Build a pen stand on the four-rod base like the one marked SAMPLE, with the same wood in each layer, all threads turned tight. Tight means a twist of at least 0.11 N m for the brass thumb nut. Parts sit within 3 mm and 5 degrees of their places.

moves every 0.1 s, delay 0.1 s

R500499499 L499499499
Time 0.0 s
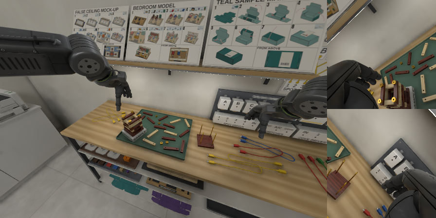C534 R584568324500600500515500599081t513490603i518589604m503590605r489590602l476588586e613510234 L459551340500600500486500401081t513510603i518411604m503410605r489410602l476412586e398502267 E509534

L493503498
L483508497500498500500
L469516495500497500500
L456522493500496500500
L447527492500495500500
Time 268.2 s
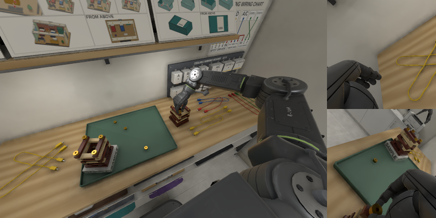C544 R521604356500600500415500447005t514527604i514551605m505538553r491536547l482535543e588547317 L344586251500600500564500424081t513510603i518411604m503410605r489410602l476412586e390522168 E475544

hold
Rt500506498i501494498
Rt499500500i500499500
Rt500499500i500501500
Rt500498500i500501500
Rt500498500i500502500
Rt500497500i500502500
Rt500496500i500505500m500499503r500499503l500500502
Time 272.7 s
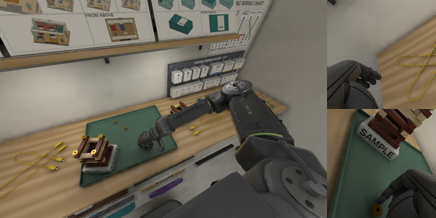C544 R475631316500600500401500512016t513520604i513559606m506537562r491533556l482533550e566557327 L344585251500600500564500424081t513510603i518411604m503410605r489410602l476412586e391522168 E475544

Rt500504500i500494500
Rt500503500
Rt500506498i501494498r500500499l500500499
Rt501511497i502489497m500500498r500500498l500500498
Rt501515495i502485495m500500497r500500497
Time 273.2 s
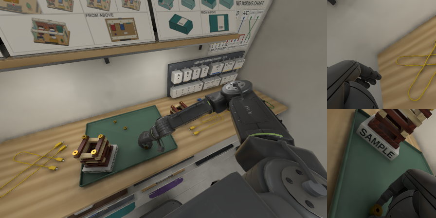C544 R475631316500600500401500512008t513525605i513553605m506537562r491533556l482533550e566557327 L344585251500600500564500424081t513510603i518411604m503410605r489410602l476412586e391522168 E475544

Rl501500498
Rm500500497r500500498l501500498
Rr500500498
Rt500508498i502491497m500500497r500500498l500500498
Rt500505499i501495498r500500498l500500498
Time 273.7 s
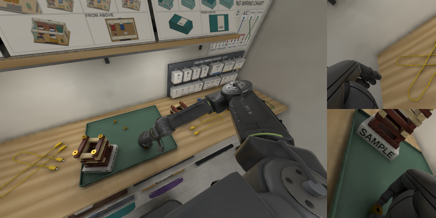C544 R475631316500600500401500512005t513527604i513551605m506537558r492533552l483533547e566557327 L344585251500600500564500424081t513510603i518411604m503410605r489410602l476412586e391522168 E475544

Rm500500497r500500498
Rr500501498l500501499
R501498500
R502488501
R505478505500499500500
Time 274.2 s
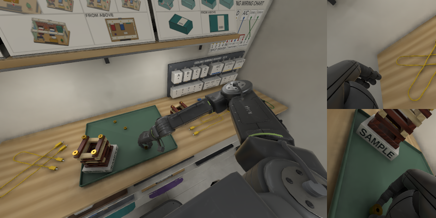C544 R475631316500600500401500512006t513526604i513552605m506537554r492534549l482534545e566557327 L344585251500600500564500424081t513510603i518411604m503410605r489410602l476412586e391522168 E475544

R514472517499496500500
R523471531500492500500
R530472542500490500500m500500501r500501500e525466490
R533472548500489500500t500508498i501492498m500501500r500501499l500500499e528478488 Le498500500
R534473550500489500500t500510497i501491497m500501499l500501499
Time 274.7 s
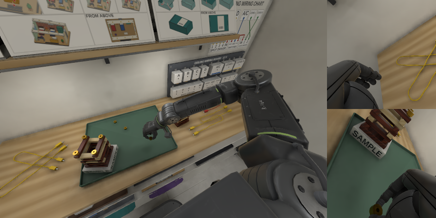C544 R483621326501600500400501503006t513526604i513552605m506537555r492534549l482534545e572547326 L344585251500600500564500423081t513510603i518411604m503410605r489410602l476412586e391522168 E475544

R534473550500488501500t501511497i502489497r500501498
R534473549500488501500t501512496i502488496l500501499
R534473548500487501500t501513496i502487496m500500499
R534474548500487500500
R534474548500487500500
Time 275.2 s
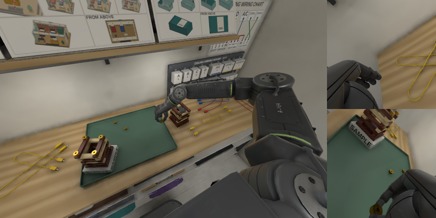C544 R496611347500600500401500487005t513527604i513551605m506538553r492536547l482535543e582546321 L344586251500600500564500423081t513510603i518411604m503410605r489410602l476412586e390523167 E475544

R535476549500488500500
R534478548500488500500e489499506
R530482542500490500500e485496508
R524487533500492500500e485497508
R515493520
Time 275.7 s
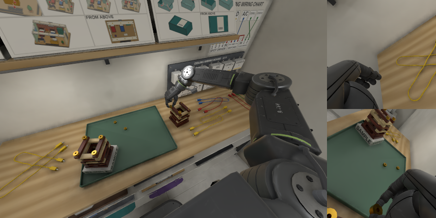C544 R509602366499600499404499471005t513527604i513551605m506538553r492536547l482535543e580546321 L344586251500600500564500424081t513510603i518411604m503410605r489410602l476412586e390522167 E475544

R508497510501497499500
R503499503t501511497i502489497
Rt500506498i501493498
Rt500505499i501495499m500500501
Rt500504499r500500501l501499501
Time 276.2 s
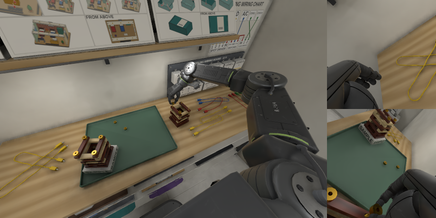C544 R512601370500600500405500468006t513526604i513552605m506538553r492536547l482535543e578546323 L344586251500600500564500424081t513510603i518411604m503410605r489410602l476412586e390522167 E475544

R501502500t500504499i501495498m500499502r500500502
R501506500t500504499i500495498m500499502l501499502
R502509500i500496499m500499503
R501509500t500505499i500495499r500500501
R501507500m500500501
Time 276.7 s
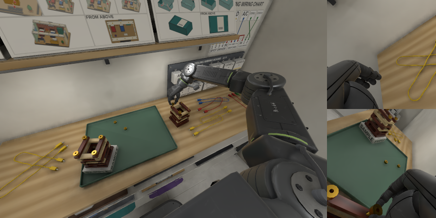C544 R512603370500600500405500468006t513526604i513552605m506536556r492535549l482534545e578547323 L344586251500600500564500424081t513510603i518411604m503410605r489410602l476412586e390522167 E475544

R501506499t500506499i501493498
R501504499
hold
hold
R501498499t501508498m499501499
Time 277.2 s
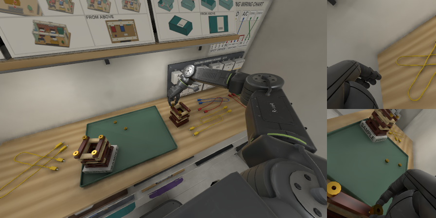C544 R512605370500600500405500468006t513526605i513551605m506537556r492535550l482534545e578548323 L344586251500600500564500424081t513510603i518411604m503410605r489410602l476412586e390522167 E475544

R501495499i501493498r499500499l500500499
R501493499t501509498i501492498m500501498
R501491499t500508498i501493498r500500498
Rt500505499i501496499r500500499
Rt500504499i501495499m500499501r500500501l500500501
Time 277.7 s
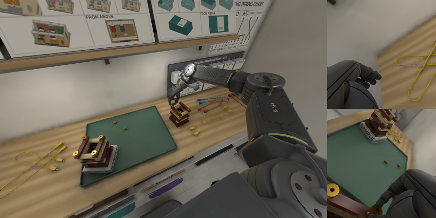C544 R512602370500600500405500468006t513526605i513552605m506538554r492535549l482534544e578547323 L344586251500600500564500424081t513510603i518411604m503410605r489410602l476412586e390522167 E475544

Rm500499502
hold
Ri500496499m500500502r500500501l500500501
Rt500503499m500500502r500499502
R500501499t500502499i500497499m500500502l501499502
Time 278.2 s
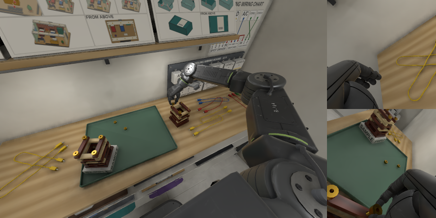C544 R512602370500600500405500468006t513526605i513552606m506537556r492535550l482534546e578547323 L344586251500600500564500424081t513510603i518411604m503410605r489410602l476412586e390522167 E475544

R500505500i500498499m500500502r500499502
R500507500m500500502l501499502
R500508499t500505499i501495499l500500501
R501506499t500506499i501494499m499500500r500500499l500501500
Ri501493498m500500498r500501498l500501499
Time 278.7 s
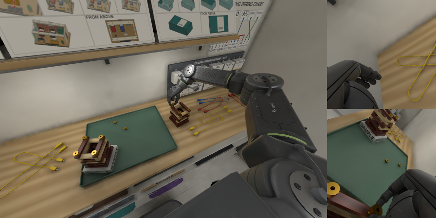C544 R512604370500600500405500468006t513526604i513552605m506537559r492534553l482533548e577548323 L344586251500600500564500424081t513510603i518411604m503410605r489410602l476412586e390522167 E475544

R501502499t500506498l500500498
Rt500505499i501494498m500500498l500500498
Rt500504499i501495499
hold
Rt500503499i500496499
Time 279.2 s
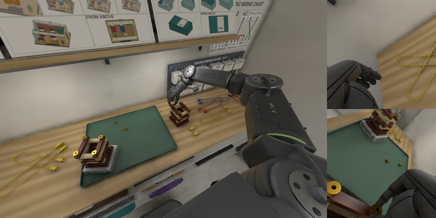C544 R512605370500600500405500468006t513526604i513552606m505537557r492535551l482534545e577548323 L344586251500600500564500424081t513510603i518411604m503410605r489410602l476412586e390522167 E475544

Rt500501500i500498500
Rt500499500i500500499
Rt500499500i500501500
Rt500498500i500502500
Rt500497500i500502500
Rt500495500i500505500m500500501r500500501l500500501
Rm500499503r500500502l500499502
Rm500500504l500499503
Rm500500504r500500502l501499503
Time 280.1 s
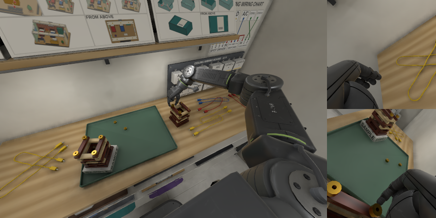C544 R512605370500600500405500468014t513521605i513558606m505536558r492535551l482533546e577548323 L344586251500600500564500424081t513510603i518411604m503410605r489410602l476412586e390522167 E475544

Rm500500502r500500502
Rm500500502
Rr500500501l500500501
Rr500499501
R501497499
R500488499
R497478498500501500500r500500501
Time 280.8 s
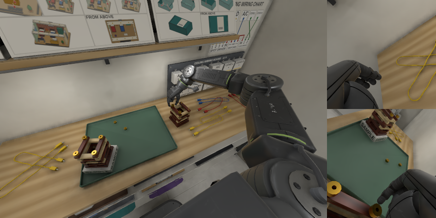C544 R512605370500600500405500468015t513520605i513559606m505536562r492534555l482532550e577548323 L344586251500600500564500424081t513510603i518411604m503410605r489410602l476412586e390522167 E475544

R481478493500507500500
R464486487500513500500e494488502
R450500482500518500500e488490505
R444511480500520501500e485493506
R442518480500521501500e478496509
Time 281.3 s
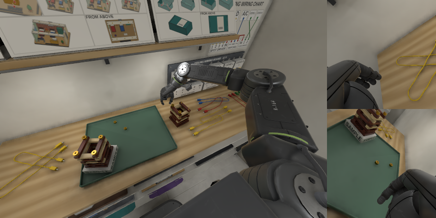C544 R500600367501600500402501482015t513520605i513559606m505536562r492534556l482532550e576544323 L344585251500600500564500424081t513510603i518411604m503410605r489410602l476412586e390522167 E475544

R442522479500521501500e473495510
R442523480500521501500e465491511
R442523479500521502500
R442522479501521502500
R443523479501521501500e448488508
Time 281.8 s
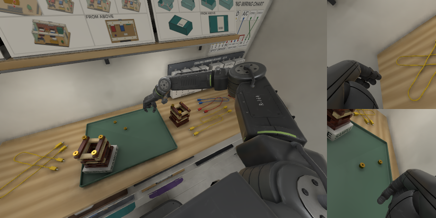C544 R476609359501600499401501512015t513520605i513559606m505536562r492534556l482532550e564541327 L344586251500600500564500424081t513510603i518411604m503410605r489410602l476412586e390522167 E475544

R442522479501521501500e444498507
R442523479500521501500
R442523480500521501500
R443522480501521501500
R451519483501518502500
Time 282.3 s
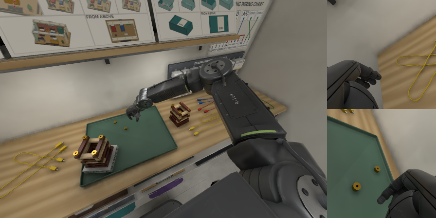C544 R453618351501600499408502540015t513520605i513559606m505536562r492534556l482532550e542540330 L344586251500600500564500424081t513510603i518411604m503410605r489410602l476412586e390522167 E475544

R461515486501515502500
R476509491
R488504496501505501500
hold
hold
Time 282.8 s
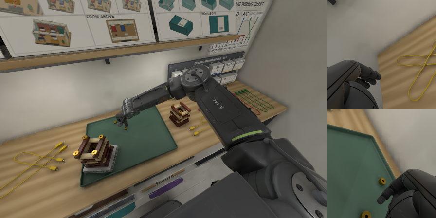C544 R440623346500600499416500554015t513520605i513559606m505536562r492534556l482532550e527545329 L344586251500600500564500424081t513510603i518411604m503410605r489410602l476412586e391522167 E475544

hold
hold
R503510500
R504519501
R504524501
R502522500
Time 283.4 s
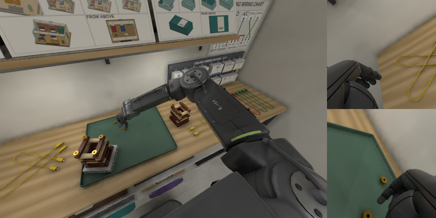C544 R440626347500600500416500555015t513520605i513559606m505536562r492534556l482532550e527547329 L344586251500600500564500424081t513510603i518411604m503410605r489410602l476412586e391522167 E475544

R501515499
R501507499
Re497498499
hold
hold
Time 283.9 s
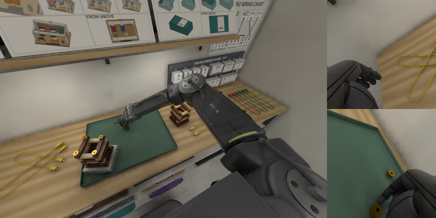C544 R440632347500600500416500555015t513520605i513559606m505536562r492534556l482532550e526551328 L344586251500600500564500424081t513510603i518411604m503410605r489410602l476412586e391522167 E475544

hold
hold
Rt500505500i500493500
hold
Rt499505500
Ri500497499
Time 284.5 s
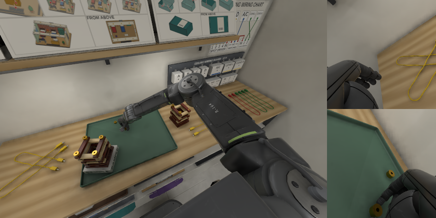C544 R440633347500600500416500555010t513523605i513555606m505536562r492534556l482532550e526551328 L344586251500600500564500424081t513510603i518411604m503410605r489410602l476412586e390522167 E475544

Rt500505499i501492498r500500499
Rt501510497i502488496m500500498r500500497l500501498
Rt502514495i503485495m500500497l501500498
Ri502487495
Rt501513496m500500497r500500498l501500498
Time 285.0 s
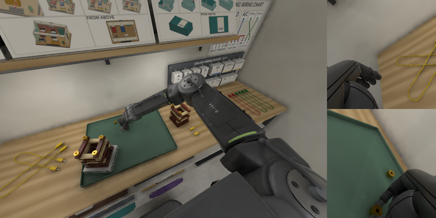C544 R440633347500600500416500555005t513526604i514550605m505536561r492534553l482533548e526551328 L344586251500600500564500424081t513510603i518411604m503410605r489410602l476412586e391522167 E475544

Ri501486495m500500497r500500498
Rt501513496r500500498l500500498
hold
Rt501513496m500500497r500500498l500500498
Rt501512497i502487496r500500498
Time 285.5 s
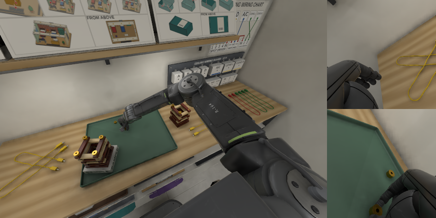C544 R440633347500600500416500555005t513526604i513550605m506536557r492534551l482533546e526551328 L344586251500600500564500424081t513510603i518411604m503410605r489410602l476412586e391522167 E475544

R502498500t501511497i502488496r500500498l500501498
R504487500500499500500i502489496m500501498r500501498
R509476502500498500500t501509498i502491497
R524469508500495500500t500507498i501494498l500501499
R541468514500491500500t500506498r499501500l500501500
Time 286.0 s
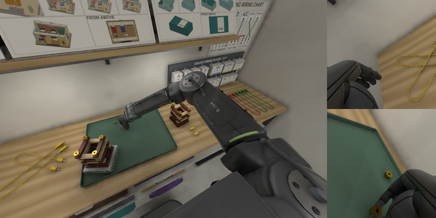C544 R441629347500600500416500554006t513525604i513550605m506537554r492535548l482534544e527549329 L344586251500600500564500424081t513510603i518411604m503410605r489410602l476412586e391522167 E475544

R553470519500488500500t500505499i500495499m500500501
R559471521500487500500m500500502r500500501l500500501e559484501
R561472521500486500500t501508498i501492498r500500501e561491498
R561472521500486500500t500506499i501493498m500500501
R561472521500486500500t500505499i501495498
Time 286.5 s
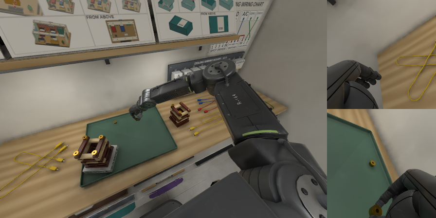C544 R460617355500600500409500541006t513525604i513551606m506537555r492535549l482534544e548540330 L344586251500600500564500423081t513510603i518411604m503410605r489410602l476412586e390522167 E475544

R561472521500486500500t500503499i501496499m500500501r500500501l501500501
R561472521499486500500t500503499i500497499m500499502r500500502l501499502
R562472521499486500500t500502499i500498499m500499503
R562472521499486500500i500497499r500499502l500499502e540507485
R562473521500486500500t501505499i501495499e533504486
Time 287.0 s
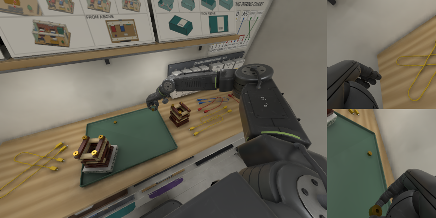C544 R485606364500600500403500523007t513524604i513551606m506537557r492535551l482534546e571542326 L344586251500600500564500423081t513510603i518411604m503410605r489410602l476412586e390522167 E475544

R562476522500486500500t501510498i502491498e527503487
R563481523500485500500t501514496i502487496m500500498r500501498l500501498e521504489
R564492523500485500500t501513496r500500498
R563503522500486500500t500509498i501490497m500500497r500500498
R555509519499488500500t500507499i501492498r500501498l500501498
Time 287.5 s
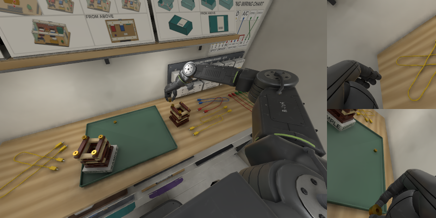C544 R510597373500600501400500503005t513526604i513550606m506536557r492535550l482534545e582544320 L344585251500600500564500423081t513510603i518411604m503410605r489410602l476412586e390522167 E475544

R545510515499490500500t500505499i501494498m500501499l500500499
R529507509t500504499i501495499m500501500r500501500l501500500
Rt500504499i501496499m500500502r500499502l501499502
R506501501501499499500t500503499i500497499m500500503
Rr500499503l500499502
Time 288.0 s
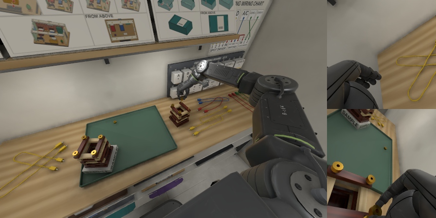C544 R526600379499600500400499490007t513525605i513551606m506537555r492535549l482534545e584548319 L344585251500600500564500424081t513510603i518411604m503410605r489410602l476412586e390522167 E475544

Ri500497499m499500503l500500502
Rt500502499r500500502l500500502
R500502499
R499507499t500502500m500500501r500500501l500500501
R499509499t500505499i500496499
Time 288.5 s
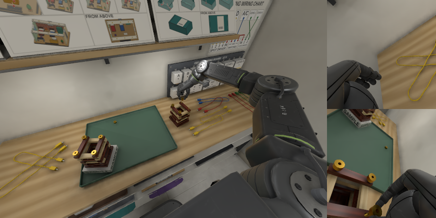C544 R526600379500600500401500490007t513524604i513551606m505537559r492534553l482533548e584548319 L344585251500600500564500424081t513510603i518411604m503410605r489410602l476412586e390522167 E475544

R499509499t501508498i501493498m500500499
R500507499t501506499i501494499m500500498r500500498l500500499
R500506499t500505499i501495499
R500504499t500503500i501496499r500500499
hold
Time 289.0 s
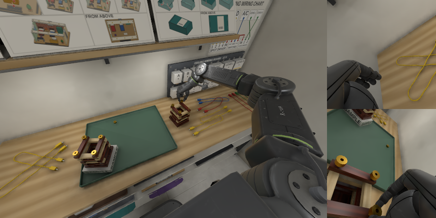C544 R526604379500600500401500490006t513525604i513551606m505537558r492534552l482533547e583549320 L344585251500600500564500423081t513510603i518411604m503410605r489410602l476412586e390522167 E475544

Ri500497499m500500501r500500501
R501500499t500503499l501500501
Ri500498499m500500502r500500501
Rr500500501
Rt500502500
Rt500501500i500499500m500500499
Rt500499500i500500501r500500499
Rt500498500i500501500
Rt500498500i500502500
Rt500497500i499503499
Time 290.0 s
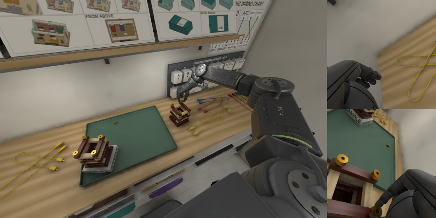C544 R526605379500600500401500490009t512523605i513552606m505537559r492534552l482533548e583549320 L344585251500600500564500424081t513510603i518411604m503410605r489410602l476412586e390522167 E475544

Rt500495500i499507500m500500501r500500501
Ri499507500m500500502r500500502l500500501
Rt500499500i500505500
Rm500500502r500500502l500500501
Rl500500501
